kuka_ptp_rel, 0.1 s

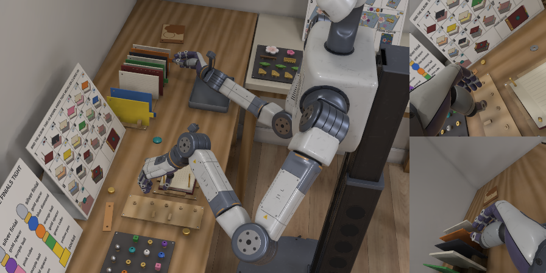R joints 7 -10 33 93 -58 -14 131, 583 -472 93, 99 -10 -14, -10 -99 1, 8, tips 15 36 125, 21 59 125, 4 59 125, -13 59 122, -28 61 110. L joints 26 45 -41 122 24 -82 51, 498 201 95, 0 0 -100, -100 0 0, 31, tips 15 -24 125, 21 -70 126, 4 -70 126, -12 -70 122, -28 -72 110. Torso joints 734. Base. Camera 230 1342 1325, 9 -75 -66, -98 -17 6

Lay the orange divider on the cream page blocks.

R: PTP_REL {A1 0.38, A2 -0.03, A3 0.08, A4 -0.39, A5 -0.44, A6 0.07, A7 0.23}
L: GRIP(30.9)
